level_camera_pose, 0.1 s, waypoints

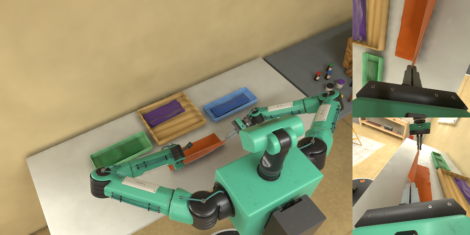R 245 1444 1052, -80 41 -44, -59 -44 67, 2. L -45 1443 906, -7 92 38, 48 37 -80, 2. Base. Camera 1566, -2 77 64, 100 2 0
R561861513420541456441456567002 L489861476493592538548537420002 B500500500

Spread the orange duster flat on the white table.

R564869508423548458436447556000 L491868471491591540547539421000
